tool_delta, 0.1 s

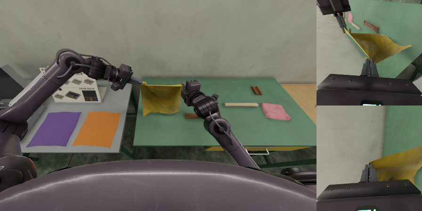R 134 402 400, -19 35 92, 6 94 -34, 2. L -99 398 410, 71 64 29, -61 77 -19, 2. Base. Head 0 56. Camera 1642, 0 83 56, 100 0 0

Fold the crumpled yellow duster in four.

R505501500501500499498 L497505496500500499499 B500500500
